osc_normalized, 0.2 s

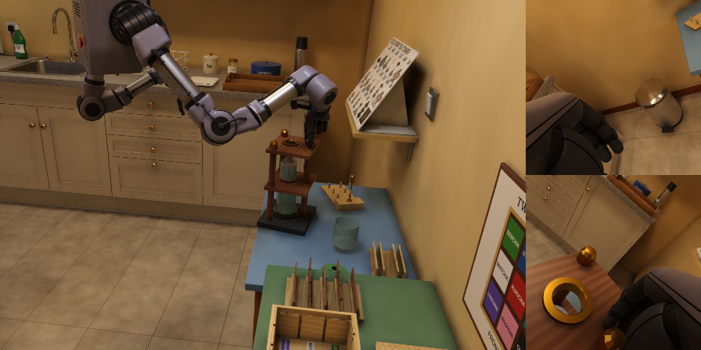R 544 -354 303, 0 -1 -100, 49 87 -1, 25, tips 15 27 124, 22 67 125, 5 66 125, -11 40 64, -27 38 57. L 346 284 250, 2 5 -100, -100 2 -2, 31, tips 15 -24 125, 23 -70 125, 5 -69 125, -11 -40 66, -27 -37 59. Base. Camera -260 -1505 792, 44 80 -40, 88 -46 5

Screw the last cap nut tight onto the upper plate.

[-0.002, -0.002, 0.006, 0.007, -0.001, 0.325, 0.87, 0.000, 0.025, 0.000, 0.000, -0.019, 0.000, 0.000, -0.013, 0.000, 0.000, 0.000, 0.000, 0.000, 0.000, 0.000, 0.000, 0.000, 0.000, 0.000, 0.000, 0.000, 0.36, 0.000, 0.000, 0.000, 0.000, 0.000, 0.000, 0.000, 0.000, 0.000, 0.000, 0.000, 0.000, 0.000, 0.000, 0.000, 0.000, 0.000, 0.000]
